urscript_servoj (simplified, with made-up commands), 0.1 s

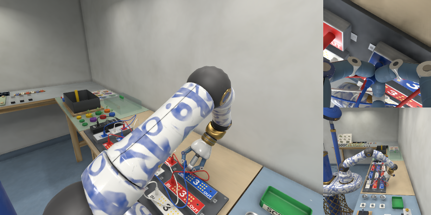R joints 7 53 18 83 3 75 103, 470 104 45, -51 23 -83, -16 -97 -17, 5, tips 0 -12 132, 5 3 127, -11 9 133. Torso joints 573. Base. Camera 44 -210 538, 62 69 -37, 75 -66 1
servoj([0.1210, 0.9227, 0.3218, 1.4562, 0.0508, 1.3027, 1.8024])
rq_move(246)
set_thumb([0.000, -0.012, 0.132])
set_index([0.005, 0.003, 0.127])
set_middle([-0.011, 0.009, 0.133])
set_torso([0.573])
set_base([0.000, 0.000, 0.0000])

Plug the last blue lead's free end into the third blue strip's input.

servoj([0.1202, 0.9272, 0.3209, 1.4555, 0.0497, 1.2988, 1.8022])
rq_move(255)
set_thumb([0.000, -0.005, 0.128])
set_middle([-0.002, 0.001, 0.126])
set_base([0.000, 0.000, -0.0001])
